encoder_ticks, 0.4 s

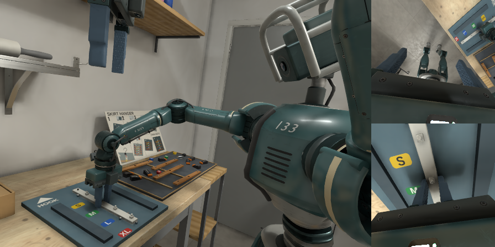R joints 94 34 -115 78 -81 68 76, 542 -214 28, 0 0 -100, -57 -82 0, 23. L joints 147 11 -129 61 -32 102 -144, 467 112 454, 0 0 -100, 0 -100 0, 110. Torso joints 456. Base. Camera 375 473 425, -11 -98 -15, -99 9 13
3122,2430,736,2932,1125,2824,2916,23,3725,2175,578,2745,1682,3209,409,110,456,0,0,2048

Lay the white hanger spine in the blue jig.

3122,2430,736,2931,1125,2824,2916,39,3724,2175,578,2745,1682,3209,409,110,456,0,0,2048
